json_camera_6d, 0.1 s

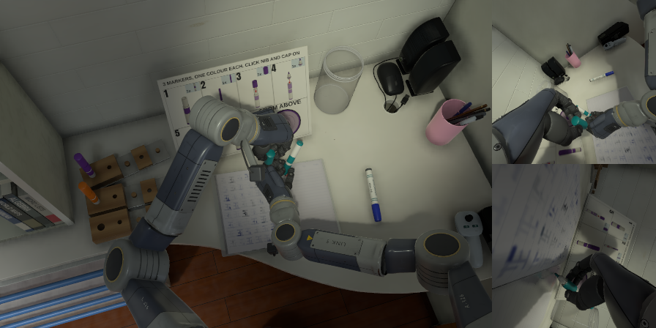R 96 10 1177, 49 -51 71, -83 -52 20, 13, tips 15 30 125, 24 58 125, 6 58 125, -10 43 56, -22 42 51. L 52 -22 979, -3 40 92, -89 40 -20, 11, tips 15 -32 124, 24 -58 126, 6 -57 125, -10 -43 56, -22 -42 51. Base. Camera 1132, 1 -39 -92
{"right": {"position": [0.096, 0.010, 1.177], "rotation": [-0.262, 0.691, 0.673, -0.832, -0.515, 0.205], "gripper": 0.013, "thumb": [0.015, 0.030, 0.125], "index": [0.024, 0.058, 0.125], "middle": [0.006, 0.058, 0.125], "ring": [-0.010, 0.043, 0.056], "little": [-0.022, 0.042, 0.051]}, "left": {"position": [0.052, -0.022, 0.979], "rotation": [0.448, 0.826, -0.341, -0.894, 0.400, -0.204], "gripper": 0.011, "thumb": [0.015, -0.032, 0.124], "index": [0.024, -0.058, 0.126], "middle": [0.006, -0.057, 0.125], "ring": [-0.010, -0.043, 0.056], "little": [-0.022, -0.042, 0.051]}, "base": [0.000, 0.000, 0.000]}

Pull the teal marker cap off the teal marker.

{"right": {"position": [0.096, 0.011, 1.178], "rotation": [-0.261, 0.692, 0.673, -0.832, -0.515, 0.206], "gripper": 0.000, "thumb": [0.017, 0.045, 0.121], "index": [0.023, 0.052, 0.123], "middle": [0.006, 0.050, 0.121], "ring": [-0.011, 0.042, 0.056], "little": [-0.021, 0.041, 0.052]}, "left": {"position": [0.051, -0.022, 0.979], "rotation": [0.448, 0.827, -0.341, -0.893, 0.400, -0.205], "gripper": 0.000, "thumb": [0.015, -0.042, 0.121], "index": [0.023, -0.049, 0.123], "middle": [0.006, -0.054, 0.124], "ring": [-0.010, -0.043, 0.056], "little": [-0.021, -0.042, 0.052]}, "base": [0.000, 0.000, 0.000]}
